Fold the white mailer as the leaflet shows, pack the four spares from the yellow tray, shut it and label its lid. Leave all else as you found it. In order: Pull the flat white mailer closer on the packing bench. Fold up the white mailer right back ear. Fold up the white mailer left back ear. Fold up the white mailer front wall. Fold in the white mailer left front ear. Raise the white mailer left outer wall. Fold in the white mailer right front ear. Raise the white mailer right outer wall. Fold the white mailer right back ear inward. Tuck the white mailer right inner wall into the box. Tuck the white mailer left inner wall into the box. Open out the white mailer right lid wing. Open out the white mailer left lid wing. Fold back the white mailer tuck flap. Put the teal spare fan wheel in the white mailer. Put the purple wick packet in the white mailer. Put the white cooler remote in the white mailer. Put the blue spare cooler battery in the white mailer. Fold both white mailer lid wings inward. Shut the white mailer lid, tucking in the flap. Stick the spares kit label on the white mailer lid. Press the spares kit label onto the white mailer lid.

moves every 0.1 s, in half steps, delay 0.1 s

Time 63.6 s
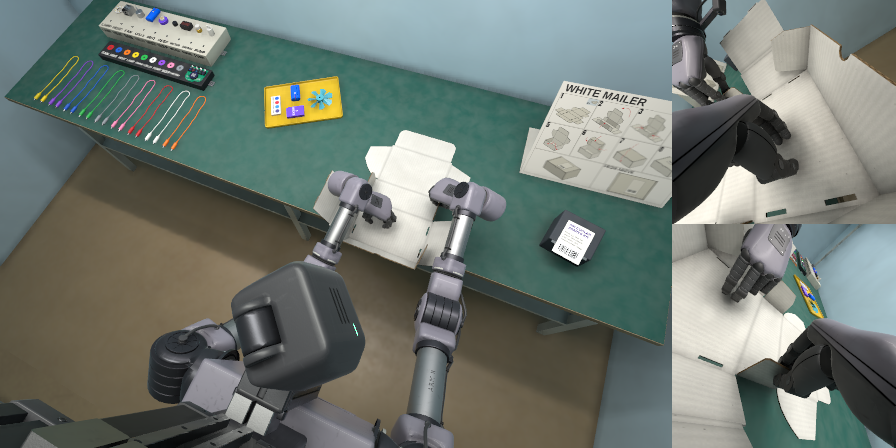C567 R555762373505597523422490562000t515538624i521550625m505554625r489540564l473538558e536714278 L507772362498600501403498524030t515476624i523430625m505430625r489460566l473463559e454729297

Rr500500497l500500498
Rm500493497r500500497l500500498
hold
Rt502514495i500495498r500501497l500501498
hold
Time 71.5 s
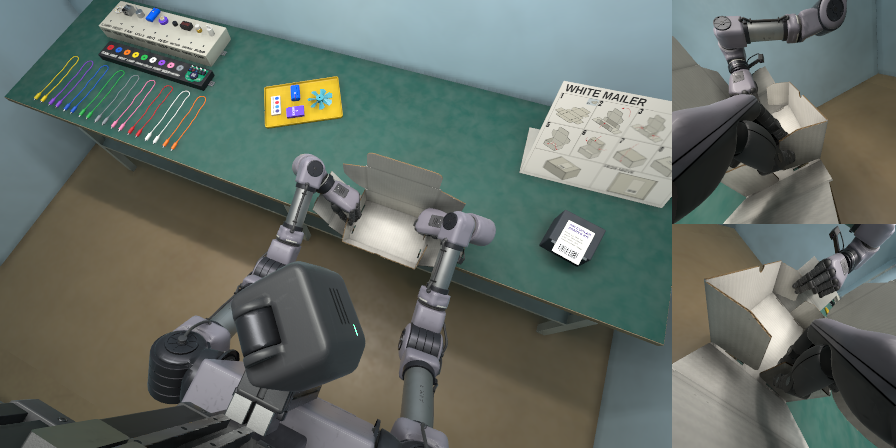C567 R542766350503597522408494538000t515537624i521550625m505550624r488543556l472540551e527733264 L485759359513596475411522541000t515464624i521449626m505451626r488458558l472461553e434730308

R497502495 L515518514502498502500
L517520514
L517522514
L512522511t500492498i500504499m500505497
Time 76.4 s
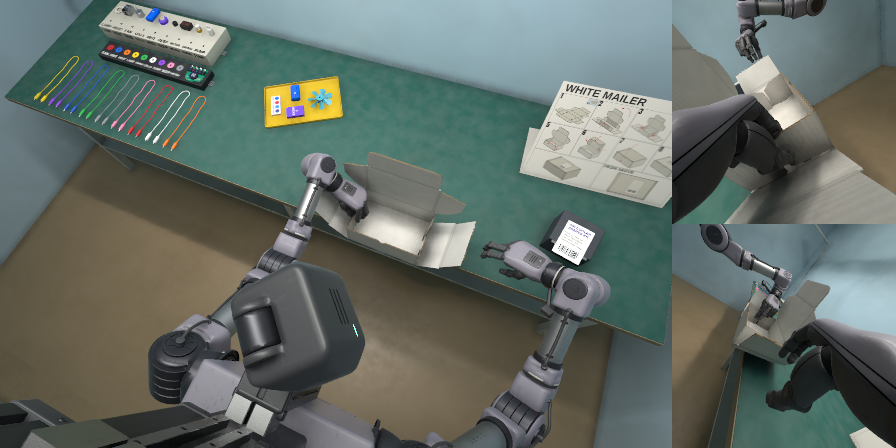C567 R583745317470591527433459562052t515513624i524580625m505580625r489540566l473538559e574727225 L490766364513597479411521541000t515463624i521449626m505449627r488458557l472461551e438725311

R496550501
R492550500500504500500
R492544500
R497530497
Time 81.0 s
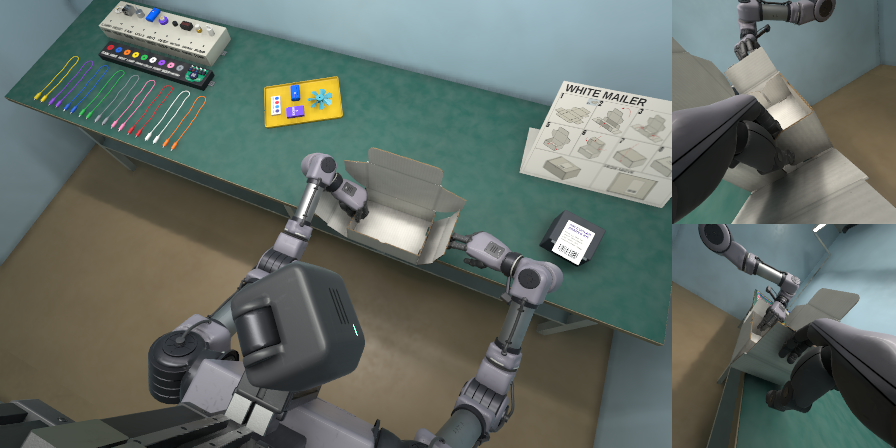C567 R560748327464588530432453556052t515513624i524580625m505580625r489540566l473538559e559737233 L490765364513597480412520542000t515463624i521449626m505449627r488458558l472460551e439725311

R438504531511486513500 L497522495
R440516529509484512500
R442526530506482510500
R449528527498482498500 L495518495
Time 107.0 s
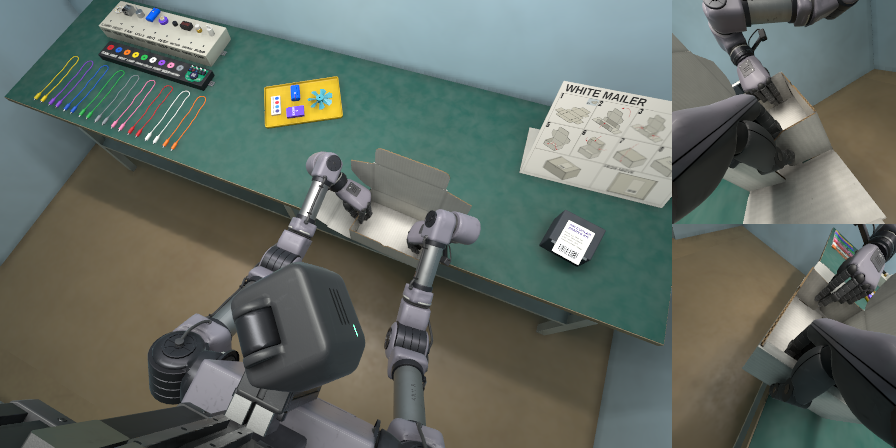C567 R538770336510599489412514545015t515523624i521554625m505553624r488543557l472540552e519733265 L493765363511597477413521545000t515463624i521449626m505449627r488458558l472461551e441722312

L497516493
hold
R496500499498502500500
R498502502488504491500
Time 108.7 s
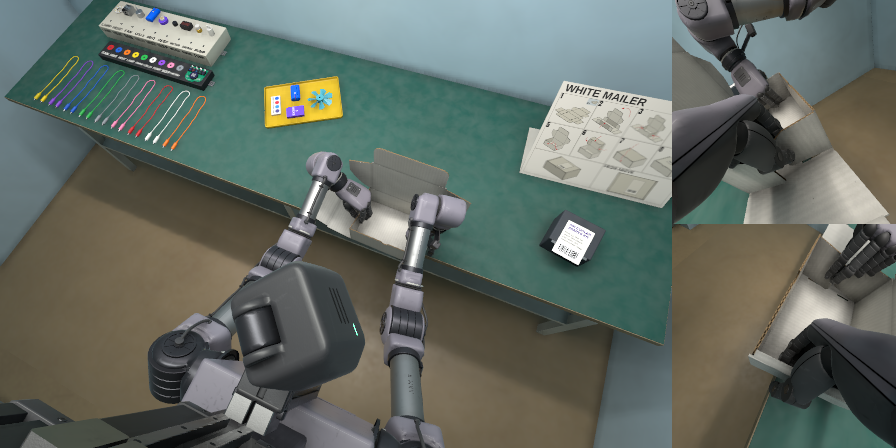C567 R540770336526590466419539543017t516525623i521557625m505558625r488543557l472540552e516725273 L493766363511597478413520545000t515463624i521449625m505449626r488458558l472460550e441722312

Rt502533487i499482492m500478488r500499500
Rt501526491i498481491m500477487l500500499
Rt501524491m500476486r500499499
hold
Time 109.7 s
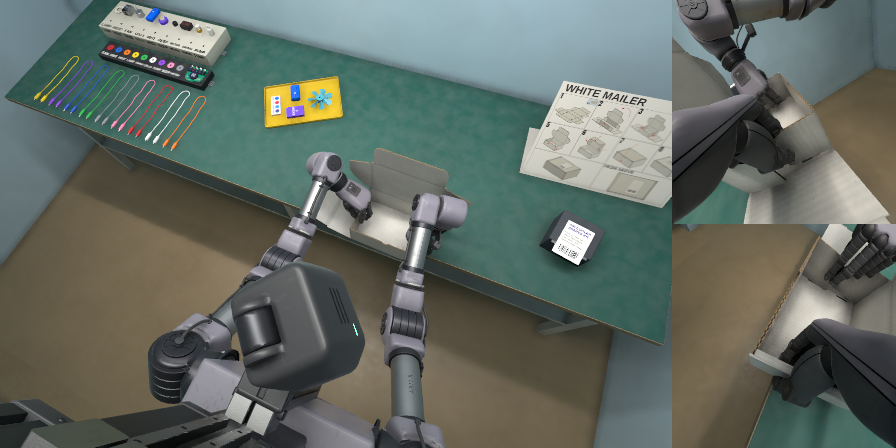C567 R540770336526590466419539543008t517534621i521555625m505558626r488544557l472540552e517725273 L493766363511597478413520545000t515462624i521449626m505448626r488458558l472460550e441722312

R492520492478504479500t502528489i499483492m500480489
R492522490477502476500
R490522490475502474500
R490516491475502476500
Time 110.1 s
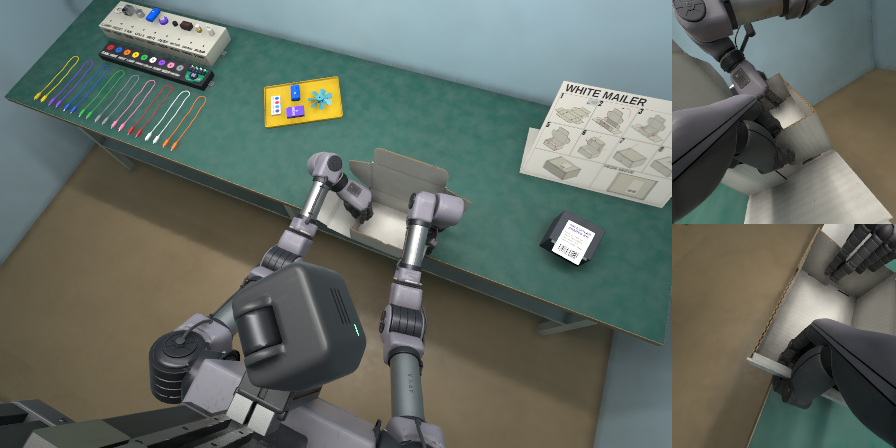C567 R541770336529588463421544543010t517534620i521556625m505560625r488544556l472541551e515724274 L493766363511597478413521545000t515462624i521449625m505448626r488458558l472460550e441723312

R490508491
R490508491
hold
hold
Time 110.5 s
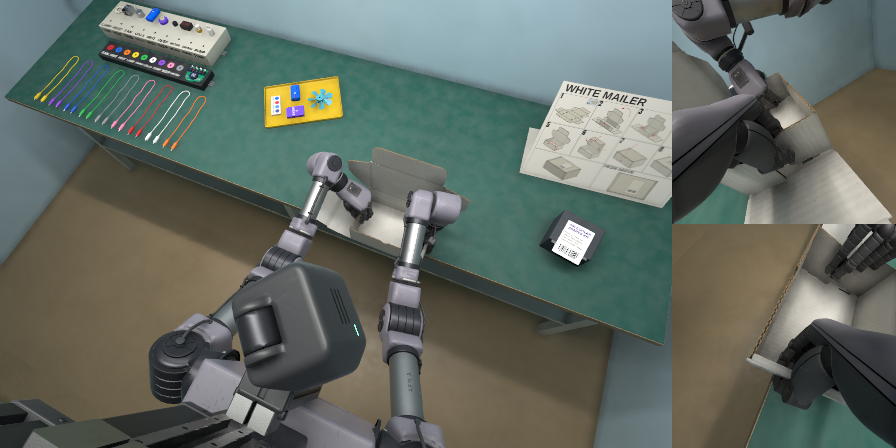C567 R541769336531587461422546543010t517534620i521557625m505561625r488544556l472541551e515723275 L493766363511597478413521545000t515462624i521449625m505448626r488458558l472460550e441723312

hold
R492514492481500485500t501514497i499491497m500488496
R493514494484498488500t500501500i500499500m500499500r500500501 L494516492
R495512497486498489500t500499500i500501500m500501500r500500501
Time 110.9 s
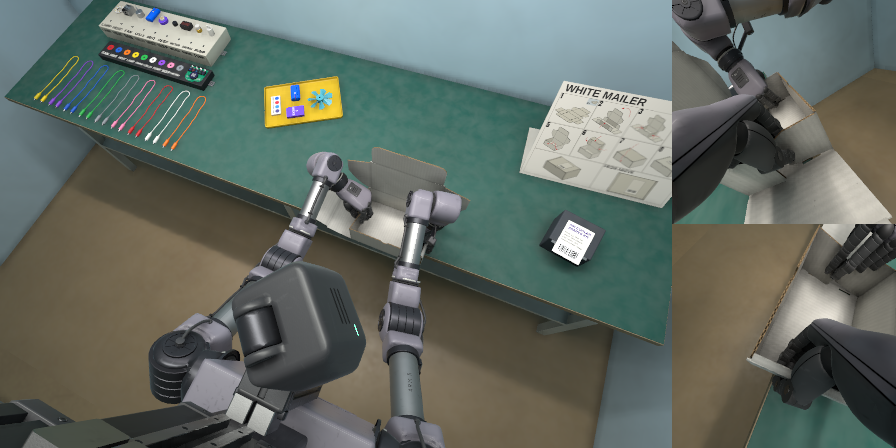C567 R541769336530587462422546542011t517533620i521557625m505560625r488544556l472541551e515723275 L493766363511597477413521545000t515462624i521449625m505448626r488458558l472460550e441723312

R497508497490498491500m500501500r500501500
R496504499493496494500t499501500i500500499m500501500r500500499 L494518492
R498502500496494499500t499501500i500501500m500502500r500499500l500500501
R498496500501494504500t499496501i501506500m500507500r500498502l500499502
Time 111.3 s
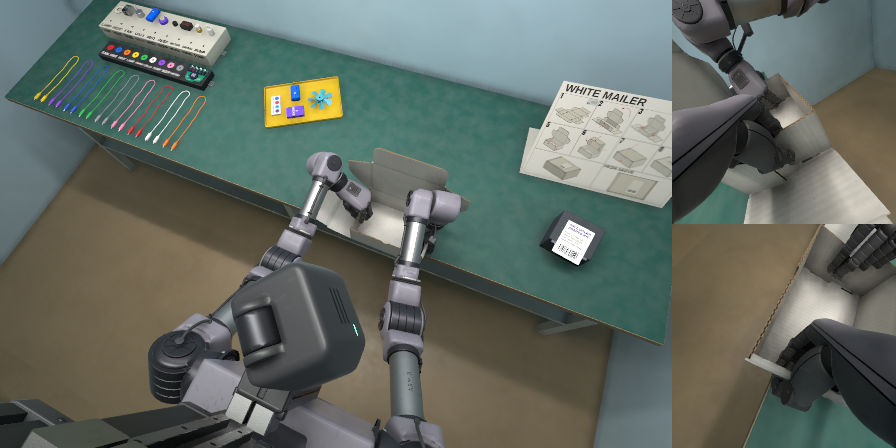C567 R541770337531587461421546540016t517529620i522560625m505562625r488544556l472541551e516722276 L493766363511597478413521545000t515462624i521449625m505448626r488458558l472460550e441722313

R498486498508496508500t498492503i501511500m500509500r500498505l500499504
R501472496514496511500t498490504i501512499m500506500r500499505l500499504 L496518491
R506458493519496517500i501509499m500502500r500499503l500499504
R508456492522494519500t499499501i500502500r500498505l500499504
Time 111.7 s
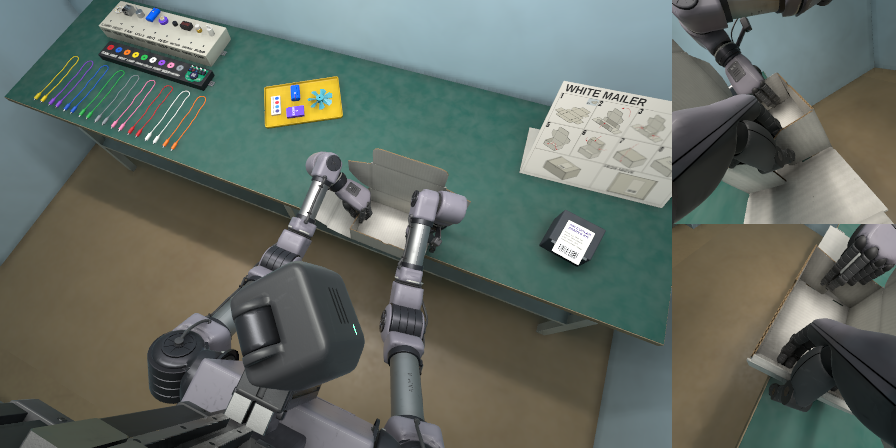C567 R540766338526592470417537541036t515521624i523571625m505572626r488542561l473539555e517724274 L492766363511597478413520545000t516462624i521449626m505449626r488458558l472460550e441722312

R506462491524496520500t500502500i500498500m500498499r500500502l500499503
R504478493515498514500t500503500i500496501r500499504l500499503
Rt500503500m500497499r500500502
R501502496500500502500
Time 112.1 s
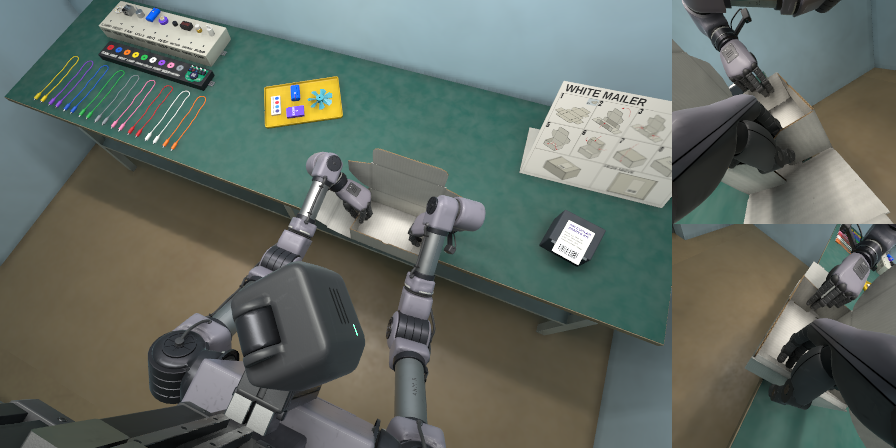C567 R541759337515597483412521543034t515522624i523571625m505571625r489540565l473538559e520728270 L493766363511597478413520545000t516462624i521449626m505449626r488458558l472460550e441722312

Rm500497500
R501502496
hold
hold
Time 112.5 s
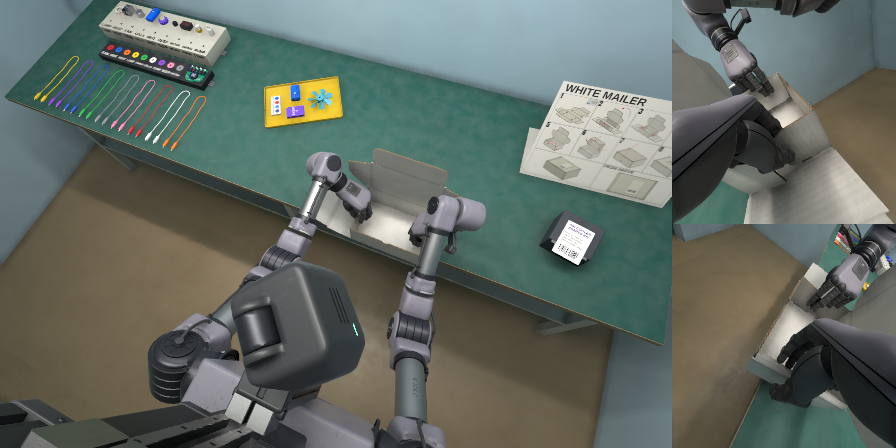C567 R541759337515597483412521543032t515523624i523570626m505570626r489540566l473538560e521728270 L493766363511597478413520545000t516462624i521449626m505449626r488458558l472460550e441723312

R502500492508500508500t500502500i500496500m500499500
R504502491516500518500t500504500i499494500
R507504489519498523500t500504500i499494500 Li500503499m500508496
R506504491517498522500t500504500i500499499
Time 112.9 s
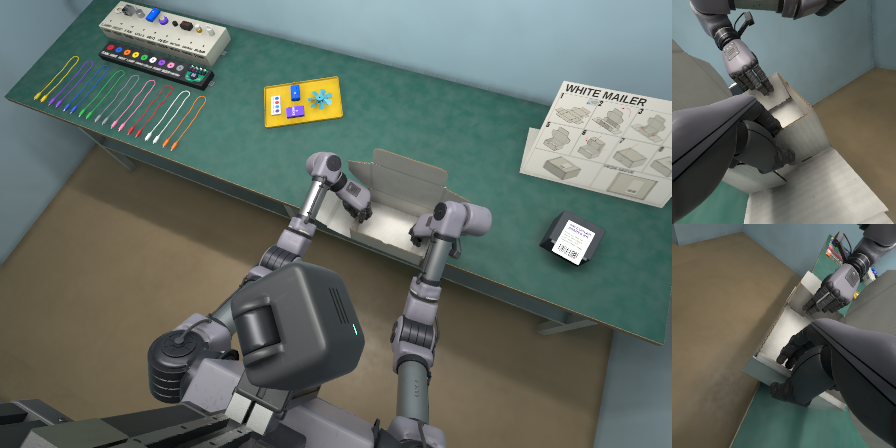C567 R541759337507599491411510544028t515526624i522568626m505570626r489540566l473538560e523730268 L493766363511597478413520545000t516462624i521449626m505449626r488458558l472460550e441723312

R506506493519500523500t500504500i500500499
R504504493517500522500t500504500
R504504493511500515500t500504500
R501504494505500507500t500503500
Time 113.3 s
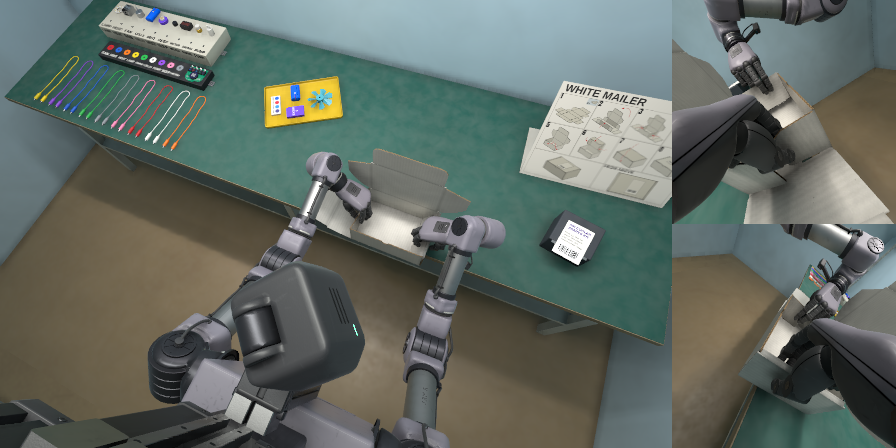C567 R541760337492600503410491543024t515531624i522569626m505570626r489540566l473538560e530735261 L493766363511597478413520545000t516462624i521449626m505449626r488458558l472460550e441723312

R501506496t500503500
Rt500503500
R501504496502500502500t500503500
R499506496t500499500m500499500
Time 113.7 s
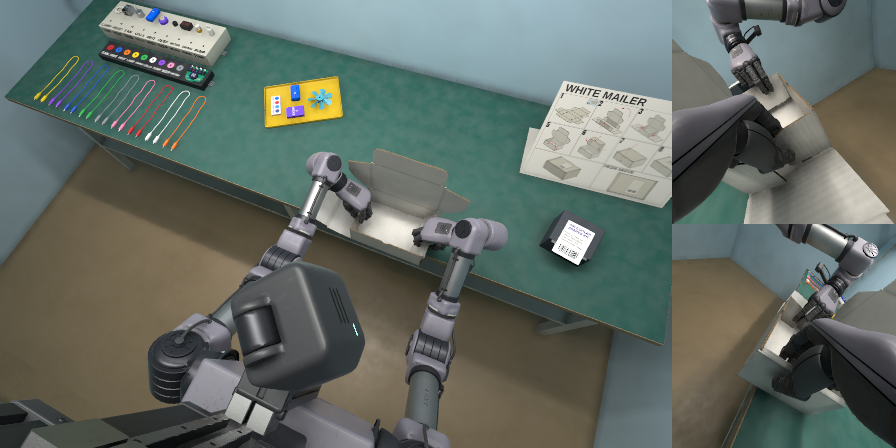C567 R542760337490599505411489543021t515534624i522569626m505570626r489540566l473538560e532735260 L493766363511597478413520545000t516462624i521449626m505449626r488458558l472460550e441722312

Rt500504499i500496499m500496499r500500499l500500499
Rt501509497i499493499m500494498r500500497l500500497
Rt501513495i499493498m500493497
Rt501512496m500495498r500500497
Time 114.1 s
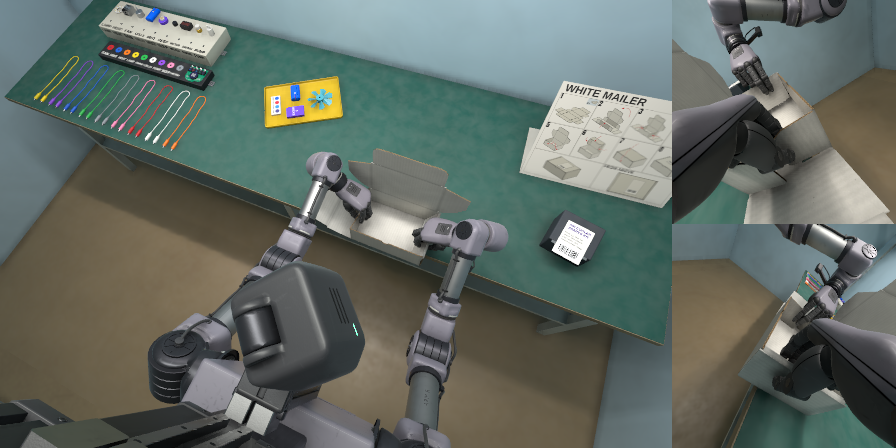C567 R542760337489599505411488543016t515535624i522566625m505567625r489540564l473538558e532736259 L493766363511597478413520545000t516462624i521449626m505449626r488458558l472460550e441723312

Ri500495499m500496499r500500497l500500498
Rl500500498 Lt501492497
Rr500500497l500500498
Rt502509497i500496499m500497499l500500498
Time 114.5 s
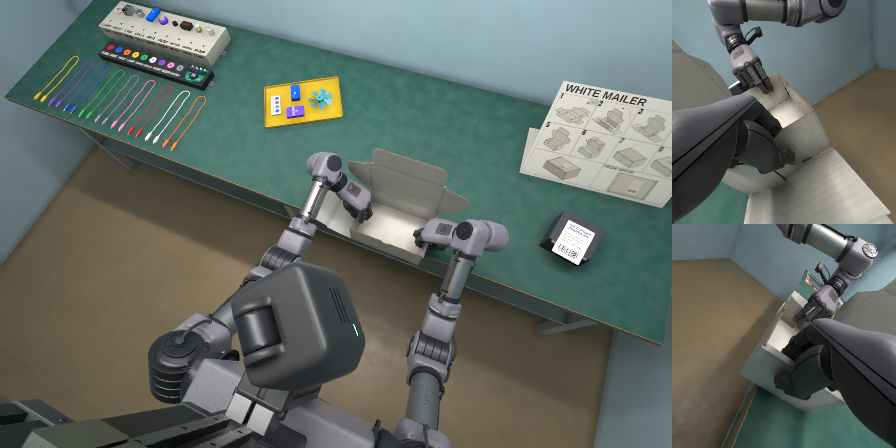C567 R542761337489599505411488543010t515538623i522563625m505564624r489540561l473538555e532736259 L493766363511597478413520545000t515462624i521449625m505449626r488458558l472460550e441722312

Ri500496499r500501497l500501498
Rr500501497l500501498
Rt501509497i500496499l500501498
Rr500501498l500501498
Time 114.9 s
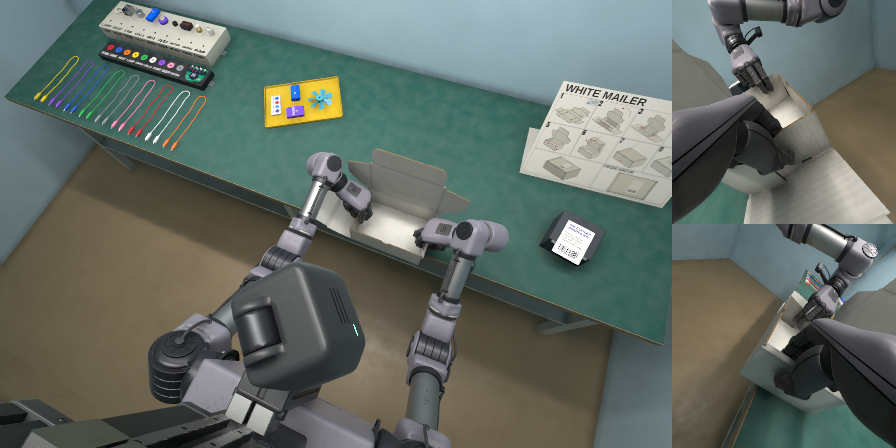C567 R542761337489599505411488543009t515539623i522562625m505563624r488541557l473539553e532736259 L493766363511597478413520545000t515462624i521449625m505449626r488458558l472460550e441723312

hold
Rr500501499l500501499
Rt502511496i500495498m500497499
R496502501500500500500t503522491i499490497m500492497r500500501
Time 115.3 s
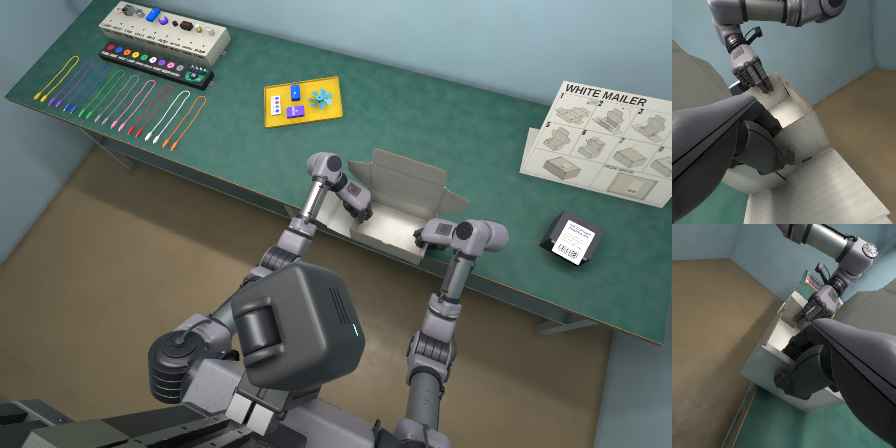C567 R542761337489599505411488543008t515539623i522562625m505563624r488542556l472540551e532736259 L493766363511597478413520545000t515463624i521449625m505449626r488458558l472460550e441723312

R496504501498500498500t505530485i499485495m500487495
R493504503i499486495
Rt504529485i499486494m500488495r500501499 Lt501493499i500505499m500506498
hold
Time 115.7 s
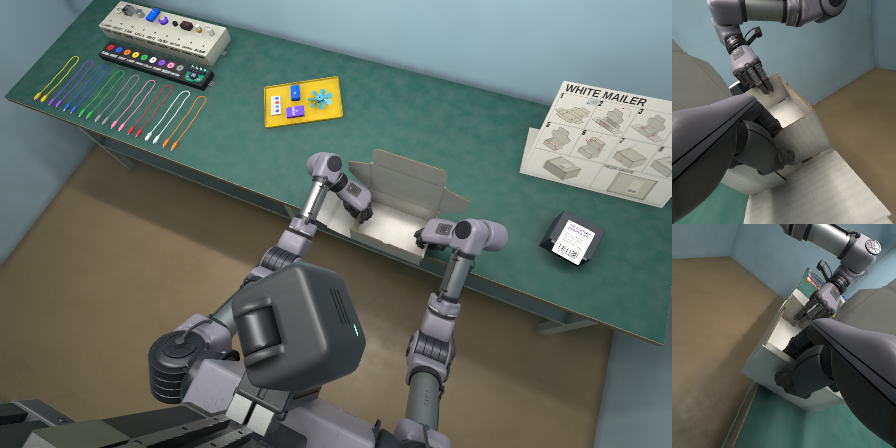C567 R542761336491599504411490543003t515541622i522559624m505560623r488542557l472540551e532735260 L493766363511597478413520545000t515463624i521449625m505449626r488458558l472460550e441723312

hold
Rt505530484
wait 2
R494506501500500498500t505527486i499488495m500490495
R494510499499500496500t504523489i499490497m500492497
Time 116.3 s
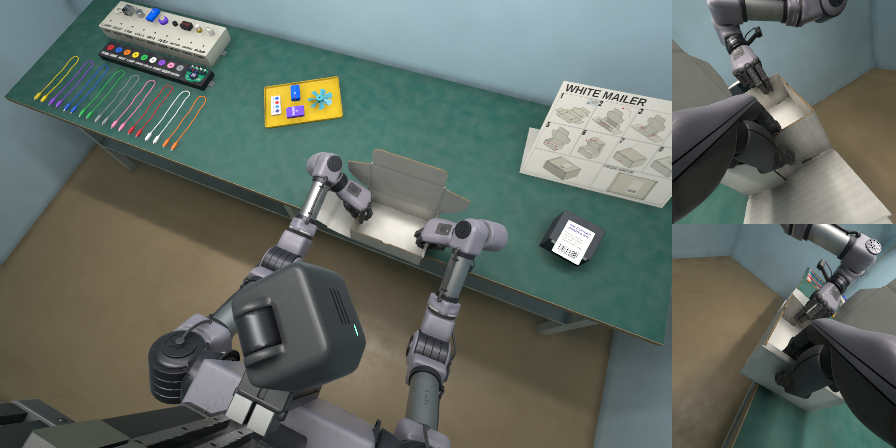C567 R542761337491600504411490543003t515542622i522559624m505560624r488543556l472540551e531735260 L493766363511597478413520545000t515463625i521449626m505449626r488458558l472460550e441722312

R494514499497500495500t503520491i499491497m500494497
R495516497497500495500t503518492i499492497m500494498
R495520495497500495500t503517493m500495498
R495524493497500495500t502515494i500493498
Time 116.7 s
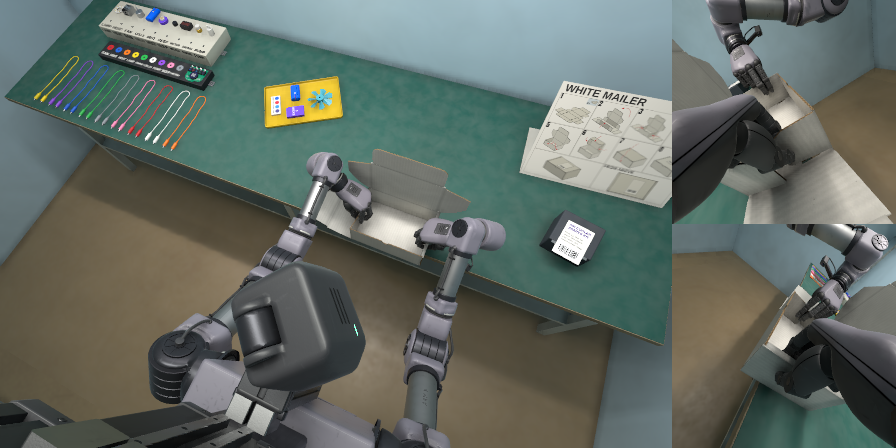C567 R542762337495600504410494543003t515542622i522560624m505561624r488543556l472540551e530735260 L493766363511597478413520545000t515463625i521449626m505449626r488458558l472460550e441722312

R494526492495500497500
R494528490495500497500i499493498
R494528490
Rt502514495i499493498
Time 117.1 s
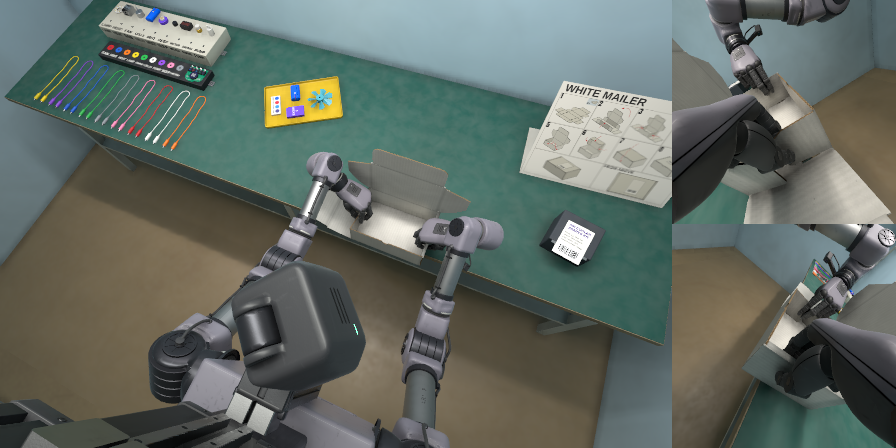C567 R542762337498600503410497543004t515542622i522561624m505561623r488543555l472540551e529735261 L493766363511597478413520545000t515463625i521449626m505449626r488458558l472460550e441723312

hold
hold
R494528490494500499500t502510496i500496498m500497499
R494530488t501508497i500497499m500498499
Rt501506498i500498499m500499500
